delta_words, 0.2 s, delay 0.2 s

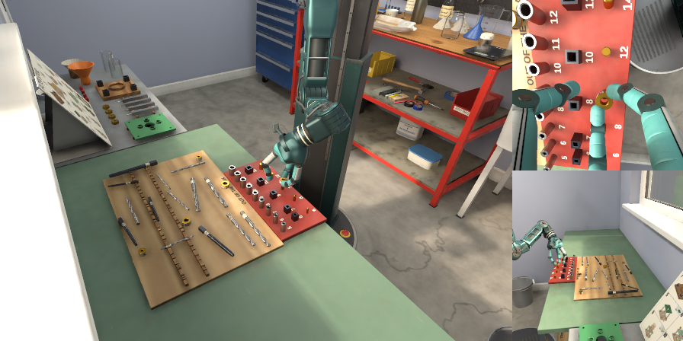R 83 599 766, -20 97 12, 98 20 4, 30, tips 0 -33 152, 19 11 155, -13 8 152. Base. Camera 657, 1 60 80, 100 -1 0

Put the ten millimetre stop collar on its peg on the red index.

R down 6 tipaway 0 close 15t500500500i491495496m509495495 B500500500
